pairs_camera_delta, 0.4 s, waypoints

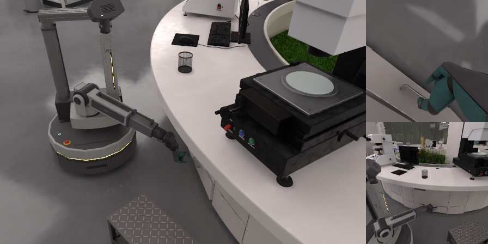R 27 248 2057, 84 26 48, -48 77 43, 19, tips 15 21 122, 15 73 123, 6 37 86, -9 31 78, -18 32 70. Camera 1632, 4 -80 -60

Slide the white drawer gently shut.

position x=-24 y=-12 z=-18 grip=+12 thumb thumb_x=+0 thumb_y=-9 thumb_z=+0 index index_x=+0 index_y=+10 index_z=+0 middle middle_x=+0 middle_y=+0 middle_z=-1 ring ring_x=+0 ring_y=+0 ring_z=-1 little little_x=+1 little_y=+0 little_z=+0
